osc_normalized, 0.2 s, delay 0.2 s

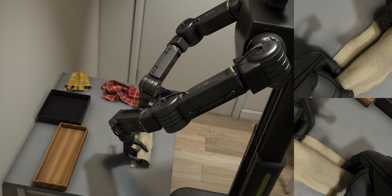R 391 -30 41, -52 11 -85, 85 1 -52, 65, tips 12 1 105, 17 79 106, 3 78 105, -11 79 102, -24 80 90. L 382 95 25, -84 -12 -53, -53 0 85, 13, tips 13 -24 104, 17 -50 105, 3 -49 105, -11 -49 102, -23 -46 92. Base. Camera 336 1093 1111, 5 -78 -63, -98 -15 11

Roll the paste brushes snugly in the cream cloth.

[-0.010, -0.003, -0.022, 0.009, -0.169, -0.001, -0.78, 0.000, 0.000, 0.000, 0.000, 0.000, 0.000, 0.000, 0.000, 0.000, 0.000, 0.000, 0.000, 0.000, 0.000, 0.000, 0.000, 0.000, 0.000, 0.000, 0.000, 0.000, 0.99, 0.000, 0.000, 0.000, 0.000, 0.000, 0.000, 0.000, 0.000, 0.000, 0.000, 0.000, 0.000, 0.000, 0.000, 0.000, 0.000, 0.000, 0.000]
